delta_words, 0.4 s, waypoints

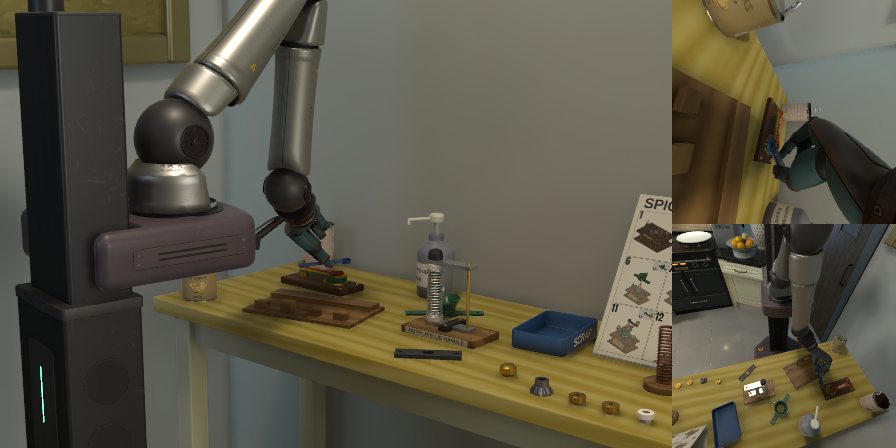R -23 429 1832, 56 76 32, -42 -7 90, 3, tips 15 33 124, 16 58 126, 7 45 65, -10 42 58, -22 41 52. Base. Camera 1281, 0 19 98, 100 0 0

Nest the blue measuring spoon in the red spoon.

R left 5 up 18 away 49 cw 30 close 3t501508497i501492497m500499500r500500500l500500500
